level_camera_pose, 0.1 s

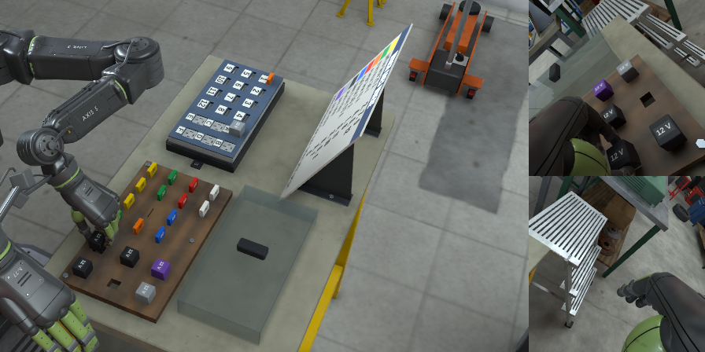R -226 857 492, 0 100 0, 90 0 -45, 96, tips 15 -12 123, 21 106 124, 4 106 125, -13 107 122, -28 104 102. L -246 1105 830, 0 100 0, -93 0 38, 12, tips 15 -27 124, 15 -64 125, 6 -43 71, -10 -40 63, -21 -39 57. Camera 1138, 5 73 68, 100 -7 0
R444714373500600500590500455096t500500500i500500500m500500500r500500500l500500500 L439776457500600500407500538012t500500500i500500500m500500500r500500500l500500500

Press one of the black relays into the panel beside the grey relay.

L440768459500600500407500538000t502478493i504522492m500500497r500500497l501500498
